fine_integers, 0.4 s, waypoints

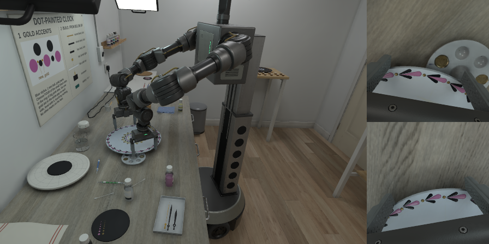R 577 -80 790, 1 -2 -100, -95 -31 0, 110. L 482 208 790, 0 2 -100, 95 31 0, 110. Base. Camera 534 1137 1436, -23 -86 -46, -97 23 5
57735,-8028,78990,25364,-18357,227,11000,48220,20830,78974,-18362,-25350,-180,11000,0,0,0

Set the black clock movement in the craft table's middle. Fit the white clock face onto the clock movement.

57531,-7544,79323,25473,-18419,-14,10939,48388,20116,79357,-18474,-25436,-8,10998,2,0,3
